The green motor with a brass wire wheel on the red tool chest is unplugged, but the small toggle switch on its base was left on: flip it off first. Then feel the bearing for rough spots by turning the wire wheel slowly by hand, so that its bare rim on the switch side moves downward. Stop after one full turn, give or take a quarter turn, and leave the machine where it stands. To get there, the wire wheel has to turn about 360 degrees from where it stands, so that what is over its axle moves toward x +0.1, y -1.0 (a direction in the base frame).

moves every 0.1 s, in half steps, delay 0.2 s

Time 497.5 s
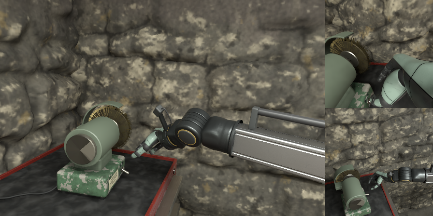C512 R486568425427568512516500599021t515522624i515571625m506544575r490540566e542538378

R481404572502500511500
R461426552502500511500
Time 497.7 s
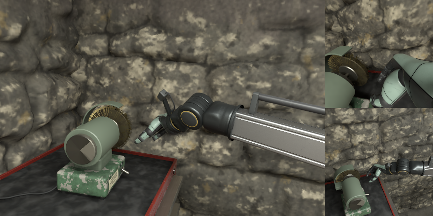C512 R487560433427567512516500599021t515522624i515571625m506544575r490540566e543530385

R445448533502500511500
R435472521503500510500
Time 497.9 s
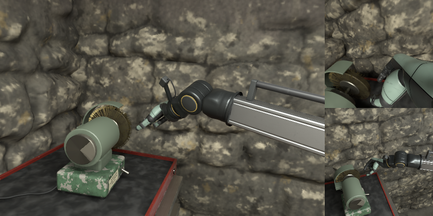C512 R486552439425565512516500599021t515522624i515571625m506544575r490540566e542524390

R436488513502500508500t500501500i500498500
R441502510t500504500i500495500
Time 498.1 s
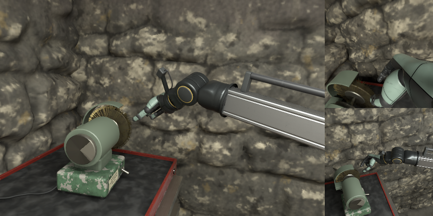C512 R481546442423563512516500599021t515522624i515571625m506544575r490540566e537521394

R451508508
R469506507t500504500i500495500
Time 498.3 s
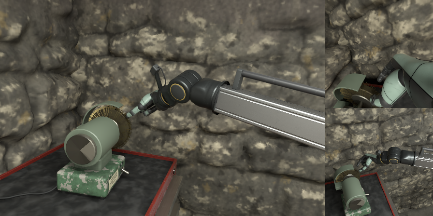C512 R476546443422561513516500599021t515522624i515571625m506544575r490540566e534521395

R486504504t500503500i500495500
Rt500503500i500495500
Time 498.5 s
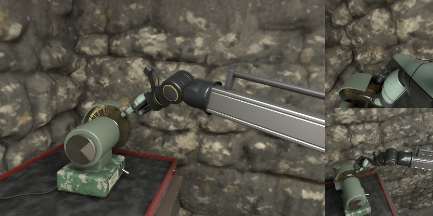C512 R471546444421560513516500599015t515525624i515567625m506543575r490540566e529522396

Rt499503500i500495500
Rt499504500i500495500
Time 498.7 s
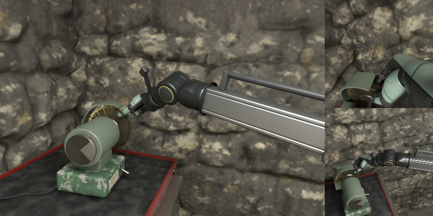C512 R470547444421560513516500599013t515527624i515565626m506543575r490540566e528522396

Rt499500500i500498500
Rt501505499i501494498m500500499r500500499
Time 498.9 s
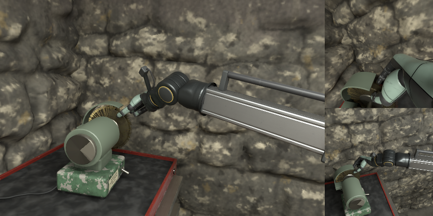C512 R470547444421560513516500599011t515528624i515563626m506543575r490540566e528522396

Rt502511497i502489496m500500497r500500497
Rt502514496i502486495
R507500500499500503500m500500497r500500497
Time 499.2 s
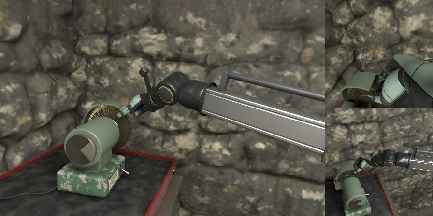C512 R470547444421560513516500599010t515528624i516561626m506544574r490540566e528522396

R512504500500500504500t501514496i502486495m500500497r500500497
R518512499501500509500m500500497
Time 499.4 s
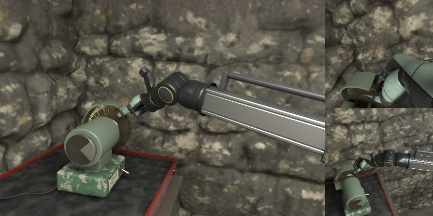C512 R470547444421560513516500599008t515529624i515561625m506544572r490540563e528522396

R524518497502500511500m500500497r500500497
R527524498502500511500m500500497r500501497
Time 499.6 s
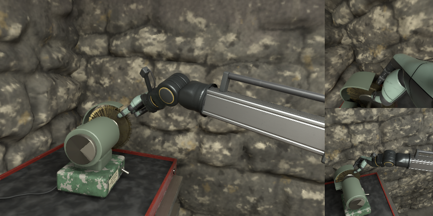C512 R471548444420559513516500599008t515529624i515561625m506544570r490540561e529524395

R527530498503500512500
R524534497503500512500m500500497r500501497
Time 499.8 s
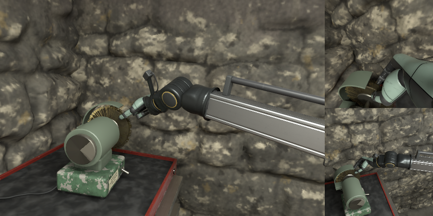C512 R472550444418556513516500599009t515529624i516561625m506544568r490541559e532526395

R522538498502500515500
R518540499501500513500m500500497r500501498
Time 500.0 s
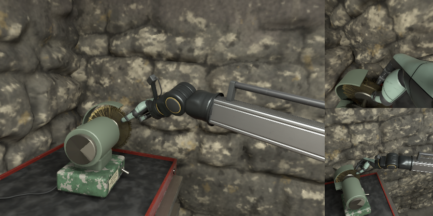C512 R474551444417554514516500599009t515529624i516560625m506544567r490541558e533528395

R513540499501500513500
R509542499501500513500i502487496m500501498r500502499
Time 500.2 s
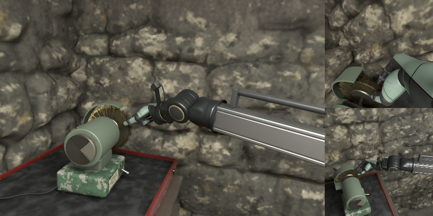C512 R476555443415550514516500599009t515529624i516560625m506544565r490542556e537534394

R504542500502500515500
R500542500502500515500
